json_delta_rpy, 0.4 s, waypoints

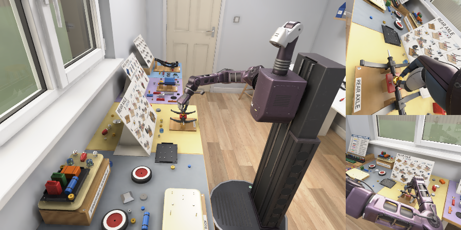R 463 -225 97, 1 -1 -100, 69 73 1, 1, tips 13 29 104, 14 49 105, 6 38 53, -9 36 47, -18 35 43. Base. Camera 489 914 734, 3 -86 -50, -100 -5 3

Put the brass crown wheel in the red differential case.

{"arm": {"position": {"x": -0.4, "y": -0.1, "z": -10.7}, "rotation": {"roll": 0.0, "pitch": 0.0, "yaw": -0.1}, "grip": 0.00, "thumb": {"thumb_x": 1.0, "thumb_y": 9.2, "thumb_z": -3.0}, "index": {"index_x": 1.4, "index_y": -9.6, "index_z": -3.5}, "middle": {"middle_x": -0.1, "middle_y": -0.5, "middle_z": 0.5}, "ring": {"ring_x": -0.3, "ring_y": -0.6, "ring_z": -0.2}, "little": {"little_x": 0.3, "little_y": 0.0, "little_z": -0.1}}}
